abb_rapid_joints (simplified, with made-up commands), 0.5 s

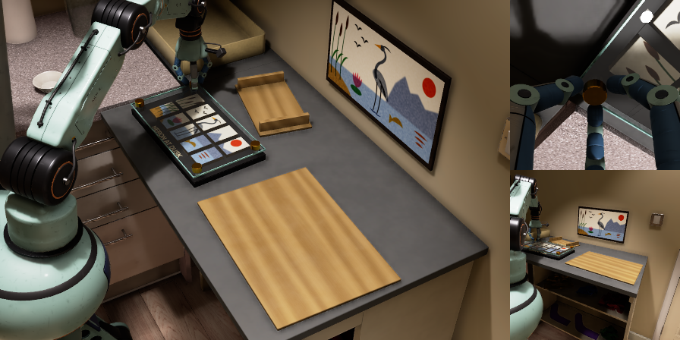R joints -46 51 57 -6 67 -150, 447 469 53, 0 0 -100, -95 -31 0, 28, tips 0 -22 146, 19 11 147, -19 11 147. Torso joints 286. Base. Camera -19 -1202 1171, 28 71 -64, 93 -36 0
MoveAbsJ [-45.8,51.4,57.2,-5.5,66.7,-150.0], v10, fine, tool0;
g_MoveTo 28.4;
Set_thumb [0.0,-22.1,146.2];
Set_index [19.3,11.0,146.7];
Set_middle [-19.2,11.3,146.9];
Set_torso [285.9];
Set_base [0.0,0.0,0.0];

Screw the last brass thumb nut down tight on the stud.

MoveAbsJ [-45.8,51.3,57.3,-5.6,66.7,-167.0], v10, fine, tool0;
Set_thumb [0.0,-21.4,146.1];
Set_index [18.9,11.5,146.6];
Set_middle [-19.2,11.4,146.9];
Set_base [-0.2,-0.2,0.0];
